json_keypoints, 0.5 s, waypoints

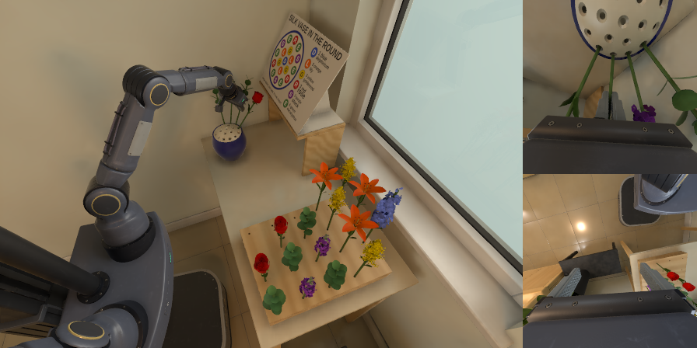R 282 -376 409, 0 0 -100, 0 100 0, 110. L 517 633 146, 28 35 -89, -68 73 7, 5. Base. Camera 458 -298 806, 8 63 -77, 98 -20 -6
{"right": {"points": [282.5, -375.9, 529.0, 282.3, -440.9, 409.0, 282.3, -310.9, 409.0]}, "left": {"points": [483.5, 590.7, 253.7, 508.6, 641.8, 147.4, 525.3, 624.0, 145.5]}, "base": [0.0, 0.0, 0.000]}

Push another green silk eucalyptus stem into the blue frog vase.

{"right": {"points": [282.6, -375.9, 529.1, 282.3, -440.7, 409.0, 282.3, -310.7, 409.2]}, "left": {"points": [471.6, 581.6, 230.9, 498.1, 631.1, 124.4, 511.8, 616.5, 122.9]}, "base": [0.0, -0.1, -0.001]}
